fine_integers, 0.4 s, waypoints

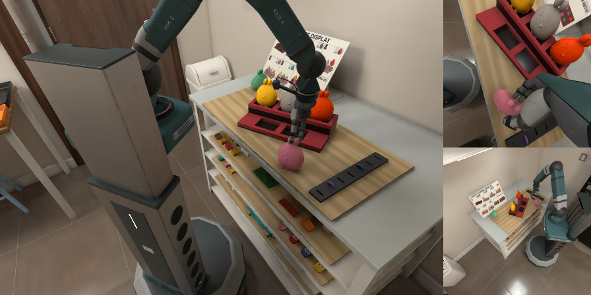R 229 -402 921, -60 4 -80, 80 -5 -60, 42, tips 15 18 124, 21 75 126, 4 75 125. Base. Camera -439 -507 1440, 67 38 -63, 42 -90 -9
22928,-40214,92139,-19023,-17850,5980,4240,1489,1786,12422,2133,7527,12553,387,7524,12536,0,0,0

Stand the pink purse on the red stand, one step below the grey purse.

22925,-40219,92151,-19013,-17881,5990,1161,1492,3398,12432,2134,5771,12569,386,5767,12554,1,0,-2
